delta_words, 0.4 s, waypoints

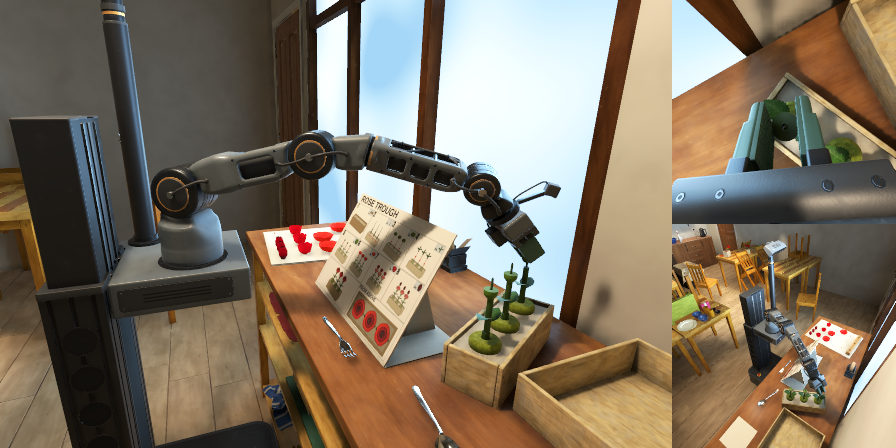R 407 287 769, 64 77 3, 4 1 -100, 23. Base. Camera 500, 0 28 96, 100 0 0

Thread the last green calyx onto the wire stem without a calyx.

R right 1 down 10 tipaway 0 open 15 B500500500
